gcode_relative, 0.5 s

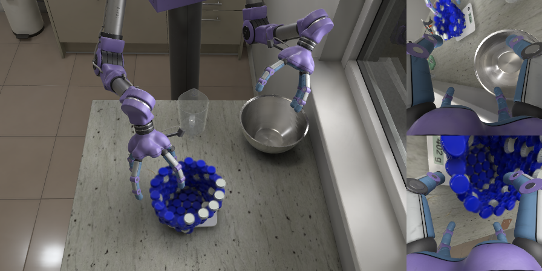R 698 -422 926, 45 0 -89, 49 -83 25, 171, tips 0 -95 179, 94 0 179, 0 95 179, -94 0 179. L 642 59 1060, 30 -63 -72, -95 -12 -30, 180, tips 0 100 179, 100 0 179, 0 -100 179, -99 0 179. Camera 1388 -645 2071, -54 30 -79, 44 90 4

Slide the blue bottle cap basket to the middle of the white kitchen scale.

T1 G91 G1 X-38.1 Y-15.4 Z88.5 A0.0 B0.0 C0.0 S169.9
T2 G91 G1 X0.0 Y0.0 Z0.0 A0.0 B0.0 C0.0 S180.7
